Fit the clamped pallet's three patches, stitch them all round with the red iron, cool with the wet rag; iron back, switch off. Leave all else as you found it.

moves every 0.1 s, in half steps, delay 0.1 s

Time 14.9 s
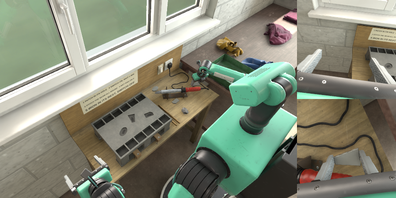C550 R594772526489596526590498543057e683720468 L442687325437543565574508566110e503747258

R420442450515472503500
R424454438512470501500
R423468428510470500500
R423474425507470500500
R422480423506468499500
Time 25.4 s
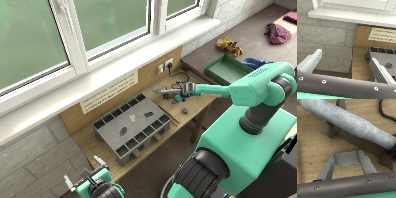C550 R557787491469590531570500572053e667735465 L442687325437543565574508566110e503748258

R491450484506482492500
R486460478508472488500
R481466475511466488500
R479472474511464488500
R481474475509464487500
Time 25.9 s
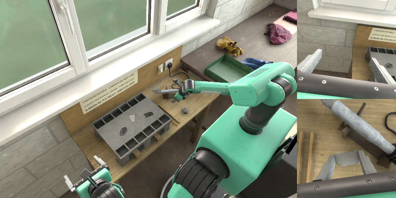C550 R553776486470590531550488586053e663732469 L442687325437543565574508566110e503748258

R481478478508464488500
R479478478510464490500
R479478478510464490500
R479478478510464490500
R479478478508464491500
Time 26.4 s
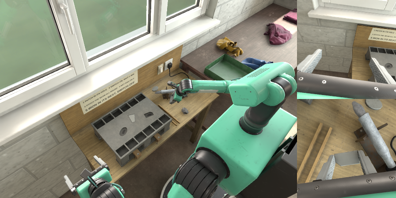C550 R547771480470591529518476595053e656729473 L442687325437543565574508566110e503748258

R477478480508464491500
R479480481510464490500
R477480480510462490500
R479480478508462491500
R479478481508464491500
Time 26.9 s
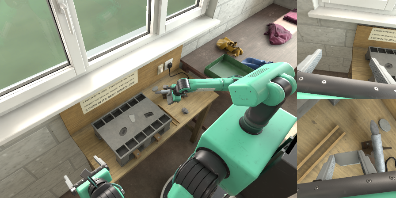C550 R541766475469591526484467593053e649726477 L442687325437543565574508566110e503748258

R479478481508464491500
R477478480508464491500
R477480480508462491500
R477480480508462491500
R479480481508464491500
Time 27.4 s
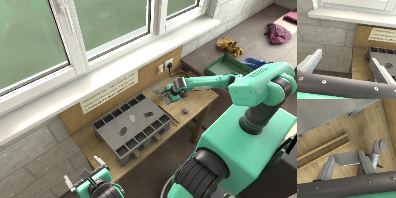C550 R534761470469592524451463579053e642722480 L442687325437543565574508566110e503748258

R479478478508464491500
R479478478507462490500
R477478480506462492500
R477480480506462492500
R479480481506462492500
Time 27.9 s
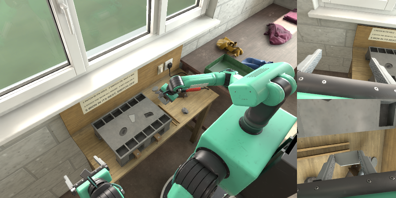C550 R528756465469593519425464555053e634717482 L442687325437543565574508566110e503748258

R479480481504462491500
R477480480502464489500
R477482480502464489500
R479484481501464488500
R479486478498462489500
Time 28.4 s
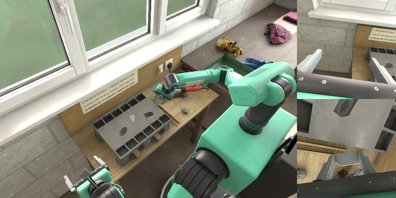C550 R523752460472595513409470529053e626714484 L442687325437543565574508566110e503748258

R479490478496464488500
R477492477493464485500
R477494480490464486500
R477498480487466487500
R480500479486466485500
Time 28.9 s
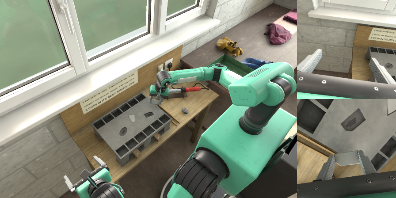C550 R516750455482598500402482498053e615709484 L442687325437543565574508566110e503748258

R481500482484468484500
R482500483481470485500
R482500483479472485500
R484502484477474484500
R486502485475476483500
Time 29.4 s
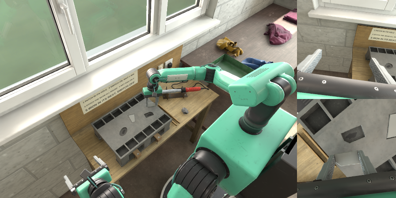C550 R510751450501598479405495471053e601708480 L442687325437543565574508566110e503748258

R486504485474476485500
R487502487474478485500
R491502489479484488500
R495500494484488492500e469492486
R499500497e485492494
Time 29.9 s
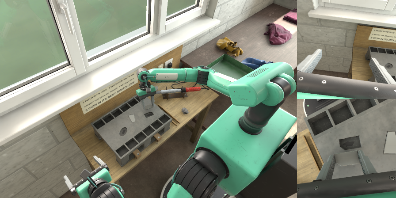C550 R507752447519590462411500455053e590707474 L442687325437543565574508566110e503747258

hold
R503500499500500500500
R503498499
R502498497
R506502485
